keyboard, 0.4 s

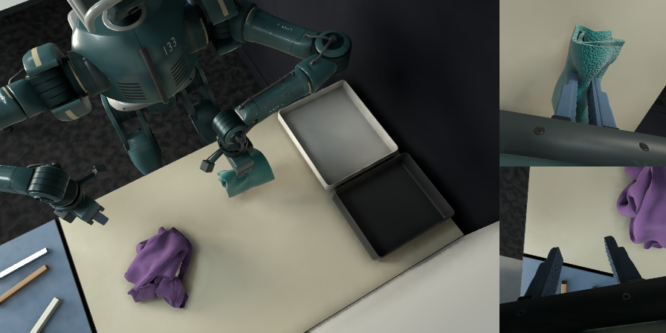R -409 867 253, 0 100 0, 85 0 -53, 52. L -51 912 387, 5 100 -8, -49 9 86, 14. Base. Camera 1807, -2 92 40, 100 2 0

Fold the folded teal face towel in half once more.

L> d42 r11 s7 k1 l2 x6
